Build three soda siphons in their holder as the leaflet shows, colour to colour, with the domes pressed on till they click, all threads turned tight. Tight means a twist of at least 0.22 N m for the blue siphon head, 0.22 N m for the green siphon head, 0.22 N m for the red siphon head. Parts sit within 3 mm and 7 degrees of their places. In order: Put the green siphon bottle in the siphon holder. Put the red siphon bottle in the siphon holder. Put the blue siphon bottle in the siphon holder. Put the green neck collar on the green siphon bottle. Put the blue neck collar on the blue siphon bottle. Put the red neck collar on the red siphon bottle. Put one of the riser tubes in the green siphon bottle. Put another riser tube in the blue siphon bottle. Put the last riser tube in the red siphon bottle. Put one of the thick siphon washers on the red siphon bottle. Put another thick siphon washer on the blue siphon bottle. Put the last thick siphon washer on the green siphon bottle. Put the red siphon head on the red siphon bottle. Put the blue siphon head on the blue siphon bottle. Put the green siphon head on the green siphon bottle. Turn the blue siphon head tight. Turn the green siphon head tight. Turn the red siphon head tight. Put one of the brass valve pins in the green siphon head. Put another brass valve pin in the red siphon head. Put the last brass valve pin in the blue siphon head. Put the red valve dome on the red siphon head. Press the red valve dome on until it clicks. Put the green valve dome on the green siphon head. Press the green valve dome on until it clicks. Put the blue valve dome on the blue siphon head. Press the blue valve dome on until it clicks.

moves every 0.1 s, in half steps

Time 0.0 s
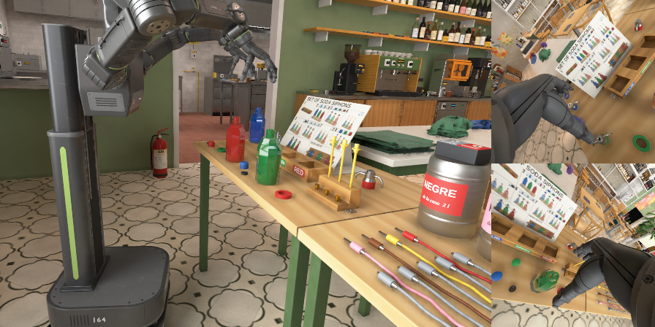C516 R511506526500600500599500512080t513490603i518589604m503590605r489590602l476588586e442468462 L496504630500600500401500488080t513510603i518411604m503410605r489410602l476412586e411467672

R498498500 L498498500
Rt500499500i500502500
Rt500493497i500508496m500505498r500502499
Rt498486492i500515491m500512493r500508496l500504497
Rt499483489i500518488m500516490r500515490l499508494
Rt498486489i500515489m500515489r500516489l498514487
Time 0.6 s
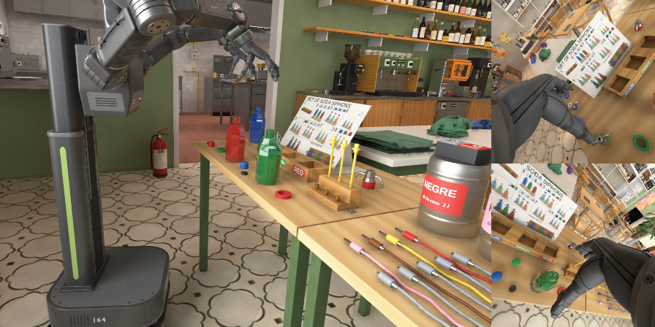C516 R511506526500600500599500512080t511477596i518600599m503600599r489598598l477590584e442468462 L496504630500600500401500488080t513510603i518411604m503410605r489410602l476412586e411467672

Ri500511491m500510492r500510492l498515485
Ri500508492r500507494l498511488
Ri500506494m500502498
Rt502499499i500504495r500503498l499503496
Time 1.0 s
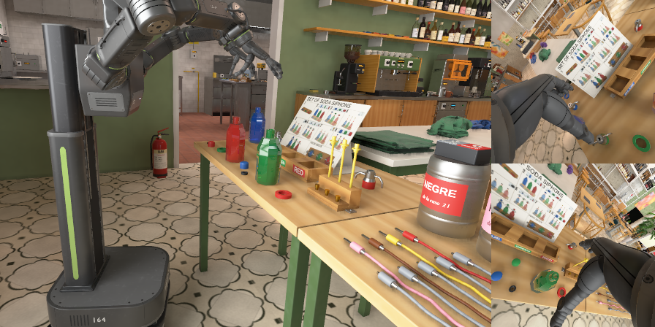C516 R511506526500600500599500512080t510469590i517610592m503610591r489610588l475603573e442468462 L496504630500600500401500488080t513510603i518411604m503410605r489410602l476412586e411467672

Ri501503496
Rt502500499i501503496
R498502500t501502502i500492504m500498502r500498502l501497503
R503514495508498500500t501505504i500491505m500495504r500495504l501496505
R511530488518496502500t500504504i500493503m500495504r500494504
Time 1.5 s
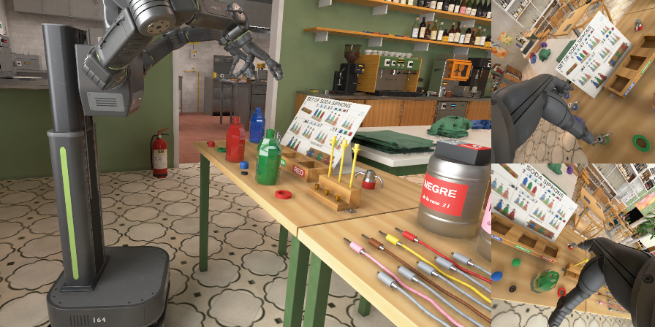C516 R511507526500600501599500512080t513471591i517602598m503608593r489609590l476600576e442469462 L496504630500600500401500488080t513510603i518411604m503410605r489410602l476412586e411467672

R521548482530496505500t500504503m500495504r500494504
R528560478537494507500t500502502m500495503r500495504
R530566476542494506500t500502502
R532568477544494506500t500503502
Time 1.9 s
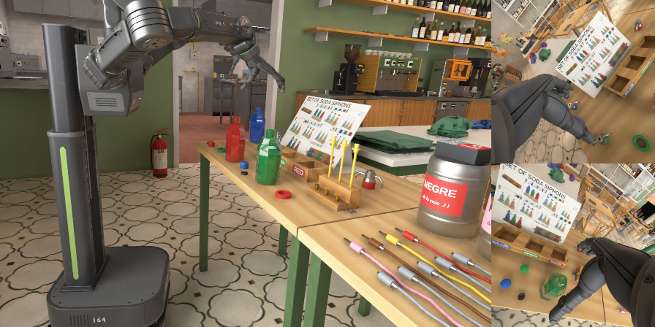C516 R516517524495598521599501516080t513475594i518601597m503602597r489602595l476599577e442479455 L496504630500600500401500488080t513510603i518411604m503410605r489410602l476412586e411467672

R532570479544494506500t500501500i500498501
R530572478544492506500t500508504i500495503m500497502
R530576478540494505500t500501501i500501500m500501500e502560484
R527578480536496505500t500506503i500498500m500499500e506558491
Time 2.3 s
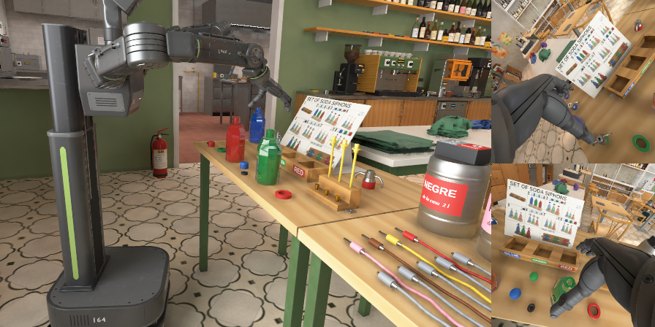C516 R521530521489588546598501521080t513480597i518599598m503600598r489602595l476599577e442491451 L496504630500600500401500488080t513510603i518411604m503410605r489410602l476412586e411467672

R518572486526498504500t500497499i500503499m500501500e509546498
R508558494514498501500i500502499m500501500
R500534498
hold
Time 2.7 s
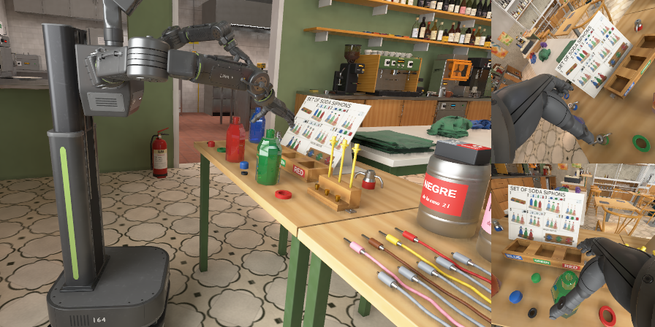C516 R524541519487582556597500523080t513478597i518601597m503602598r489602595l476599577e443497450 L496504630500600500401500488080t513510603i518411604m503410605r489410602l476412586e411467672

hold
hold
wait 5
R496496501
hold
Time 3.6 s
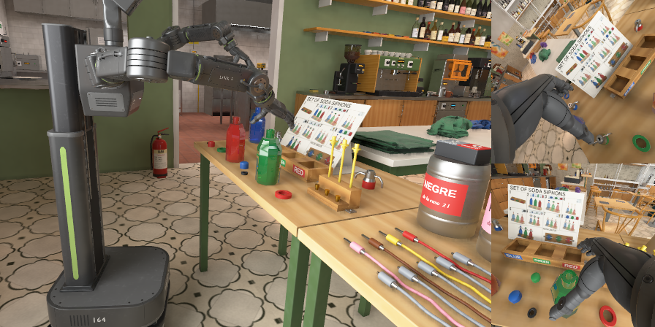C516 R524541519487582556597500522080t513477597i518601597m503602598r489602595l476599577e443498450 L496504630500600500401500488080t513510603i518411604m503410605r489410602l476412586e411467672

hold
hold
R498514501t500502501i500497502m500497502r500497502l501498502
R500532502t500506503i500494503m500495503r500495503l501496504
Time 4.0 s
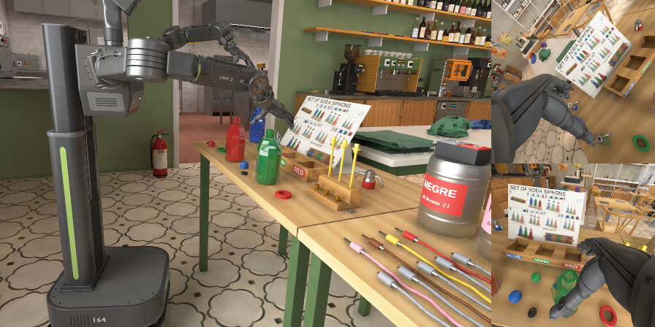C516 R524542520487582555597500523080t513478597i518600598m503600599r489600596l476598578e443498450 L496504630500600500401500488080t513510603i518411604m503410605r489410602l476412586e411467672

R500556500502500500500i500494503m500495503r500495503l500496504
R500574500i500495503m500495503r500495503l500495504
R500586500m500495503r500495503l500496503
R498584501i500498502m500495503r500495503l500494504
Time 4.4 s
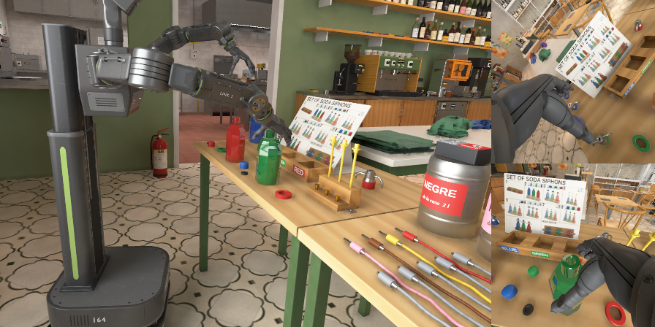C516 R524555520487582556597500523080t513483600i518594601m503594603r490594600l477591584e444503451 L496504630500600500401500488080t513510603i518411604m503410605r489410602l476412586e411467672

R498570501t500501501i500496503m500495503r500495503l500493504
R498550500t500503502i500495503m500495502r500495502e508518508
R498528500t500504502i500493503m500495501r500495501l500495503
Rt500505503i500494502m500495500r500495500l500495502
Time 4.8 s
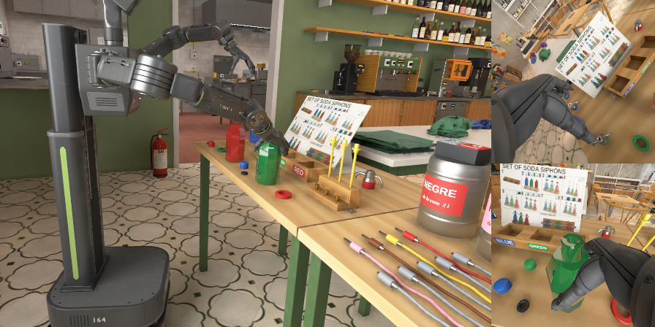C516 R524564520487582556597500523080t513487602i518588604m503588605r490587602l477581589e446507452 L496504630500600500401500488080t513510603i518411604m503410605r489410602l476412586e411467672

Rt500505502i500497501m500495500r500496500l500495502
Rt500504502i500501500m500495500r500496500l500497501
Rt500504501m500495500r500496500l500495501
Rt500504501m500495500r500496500l500492501
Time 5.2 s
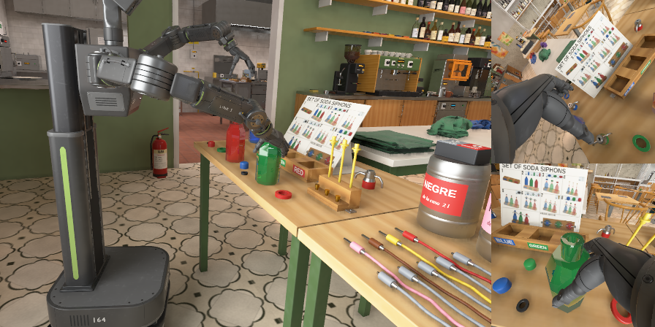C516 R524564520487582556597500523080t513490603i518589604m503583605r490582602l477575591e446507452 L496504630500600500401500488080t513510603i518411604m503410605r489410602l476412586e411467672

Rt500512503i500496501m500498500l499500500
Rt500532503i499485503m500493500l499508498
Rt502550498i499476504m500487500l500509498
Rt502555493i499472503m500485499r500493500
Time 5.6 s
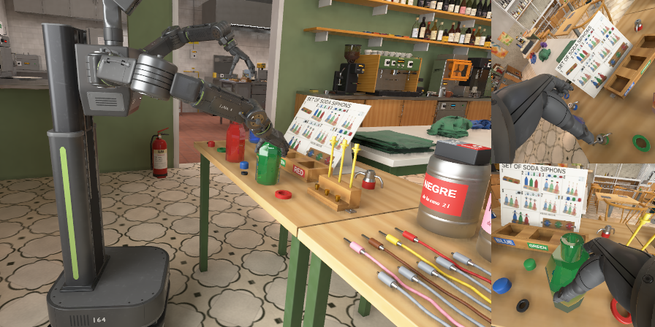C516 R524564520487582556597500522075t514497605i518586605m503581605r489580602l477581589e446507452 L496504630500600500401500488080t513510603i518411604m503410605r489410602l476412586e411467672

Rt502553493m500485499r500492501
Rt501551493m500484499r501491500
Rr501495500
hold
Rm500485499r501498500
R498500500
R498488500
R498474500
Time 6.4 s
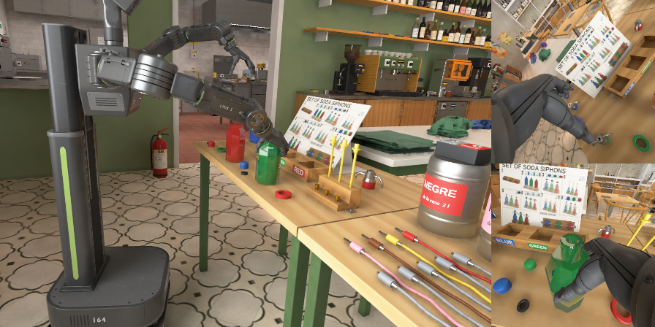C516 R524564520487582556597500522075t512496604i518586605m503581605r489580602l477581589e446507452 L496505630500600500401500488080t513510603i518411604m503410605r489410602l476412586e411467672

R499454504r501496501
R502436511500502500500m501485499r501494501
R508424525500508500500t505552494r501492501
R519424540500514500500
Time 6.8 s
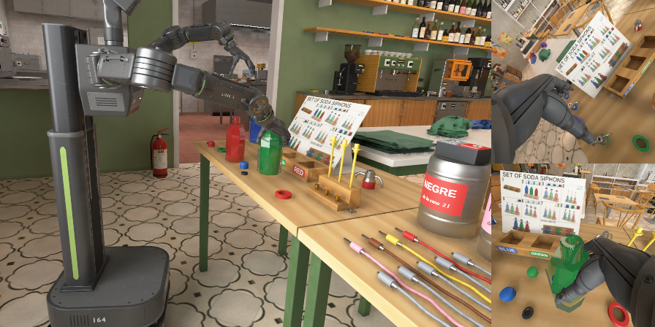C516 R526553522488582557598500520075t510495604i518585605m504581606r489580602l477581589e446503452 L496504629500600500401500488080t513510603i518411604m503410605r489410602l476412586e411467672

R531438561500520498500e537446544
R539454579500526498500t506552494e550438566
R543468593500530500500
R546478598500532500500e558458592
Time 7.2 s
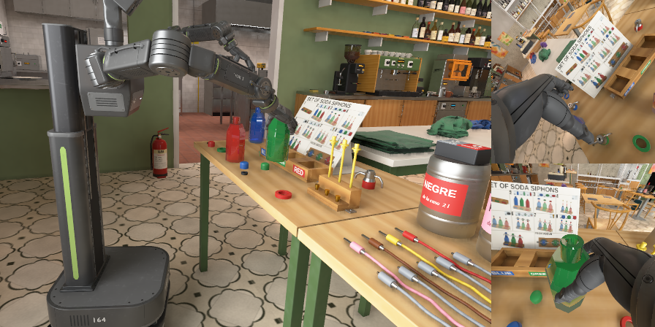C516 R533547536497582558600501504075t511495604i518585606m504581606r489579603l477581589e453492462 L496504630500600500401500488080t513510603i518411604m503410605r489410602l476412586e411467672

R548484598500534500500e557480596
R548486598500534498500e554490601
R548486598500534498500t506552494i498475503m500485499e548496606
R548486600500534498500e544500616
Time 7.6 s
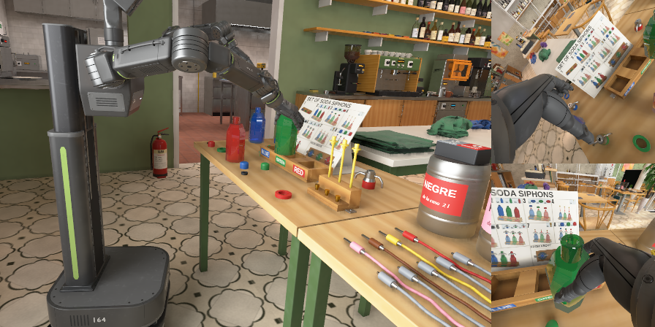C516 R543545553509582557599501483075t512495604i518585606m503581606r489579603l477581589e462489479 L496504630500600500401500488080t513510603i518411604m503410605r489410602l476412586e411467672

R546486598500534498500e537504620
R543490593500532498500
R532504572500524498500
R521516548500518498500
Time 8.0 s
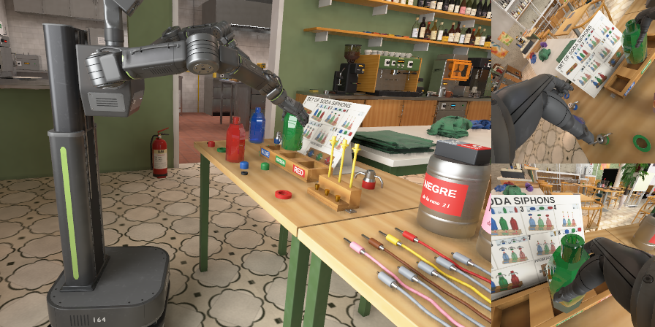C516 R551545569519582554594501467075t513495604i518585606m503581606r489579603l477581589e468490499 L496505630500600500401500488080t513510603i518411604m503410605r489410602l476412586e411467672

R509526523
R502524507
R498516500
hold
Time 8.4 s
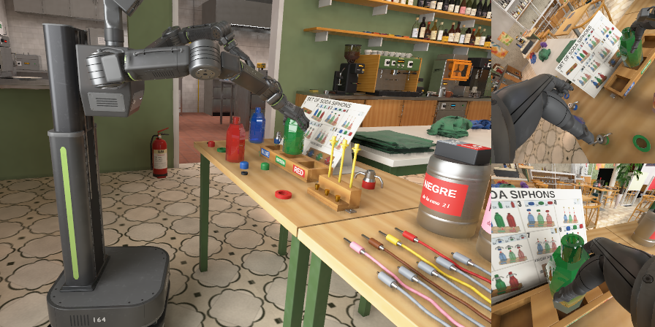C516 R552549571521582554593500464075t513495604i518585606m503581606r489579603l477581589e469494504 L496504630500600500401500488080t513510603i518411604m503410605r489410602l476412586e411467672

hold
hold
Rt503552494
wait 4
R495496495
hold
hold
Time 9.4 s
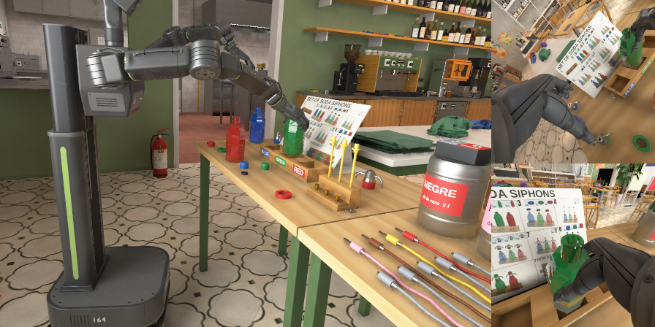C516 R552550571521582554593500464075t513495604i518585606m503581606r489579603l477581589e469494504 L496505630500600500401500488080t513510603i518411604m503410605r489410602l476412586e411467672

Rt502552494
R497494497
hold
hold
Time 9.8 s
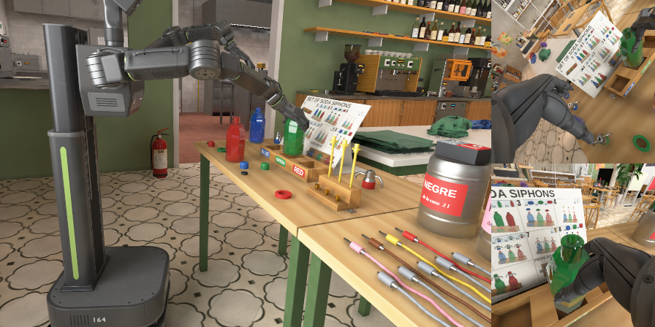C516 R552549571521582554593500464075t512495604i518585606m503581606r489579603l477581589e469494504 L496505630500600500401500488080t513510603i518411604m503410605r489410602l476412586e411467672

R497496497498502500500
R497500495
R497504495499502498500
R497506495
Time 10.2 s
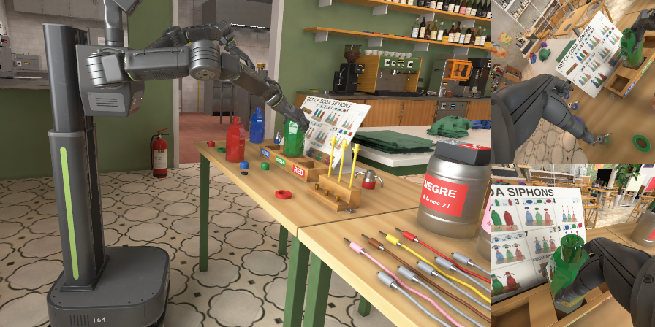C516 R552551570522582553593499463075t512495604i518585606m503581606r489579603l477581589e469495504 L496505630500600500401500488080t513510603i518411604m503410605r489410602l476412586e411467672

R497508497
R497508497
R494508499t504551494i498477503r502493500
R494506499
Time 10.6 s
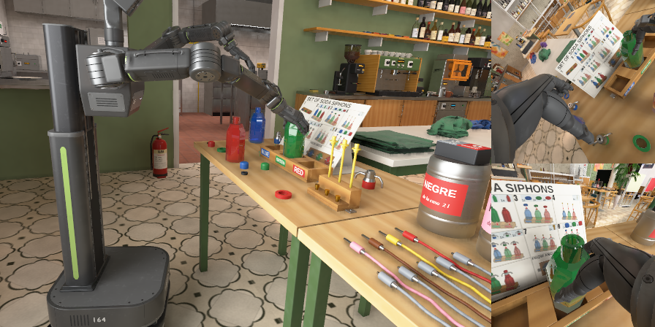C516 R552553570522582553593499463074t512495604i517584606m503581606r489579603l477581589e469496504 L496505630500600500401500488080t513510603i518411604m503410605r489410602l476412586e411467672

R497508497
R497508497
R497508497
R497508497
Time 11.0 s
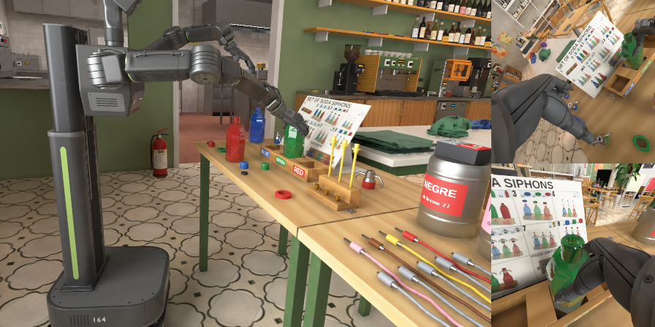C516 R552555570522582553593499463074t512495604i517584606m503581606r489579603l477581589e469497504 L496505630500600500401500488080t513510603i518411604m503410605r489410602l476412586e411467672

R497508497
R497508497e502502511
R497508497e500502508
R497508497
